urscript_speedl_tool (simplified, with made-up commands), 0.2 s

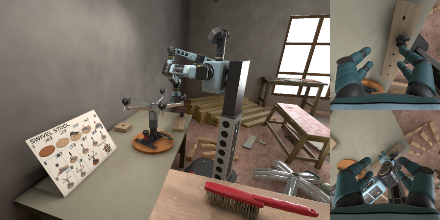R 58 200 1630, 0 100 0, 80 0 59, 58, tips 19 -37 131, 19 37 131, -19 37 131, -19 -36 131. L 118 491 1567, 0 100 -1, 100 0 -5, 57, tips 19 36 131, 19 -37 131, -19 -37 131, -19 37 131. Base. Camera 670, 1 34 94, 100 -2 0

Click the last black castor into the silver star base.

right: speedl(in_tool([0.000, 0.003, 0.000, 0.00, 0.00, 0.00]), a=5)
right: rq_move(124)
right: set_thumb([0.000, 0.000, 0.000])
right: set_index([0.000, 0.000, 0.000])
right: set_middle([0.000, 0.000, 0.000])
right: set_ring([0.000, 0.000, 0.000])
left: speedl(in_tool([0.028, 0.166, 0.117, -0.03, 0.00, 0.33]), a=5)
left: rq_move(124)
left: set_thumb([0.000, 0.000, 0.000])
left: set_index([0.000, 0.000, 0.000])
left: set_middle([0.000, 0.000, 0.000])
left: set_ring([0.000, 0.000, 0.000])
set_base([0.000, 0.000, 0.00])
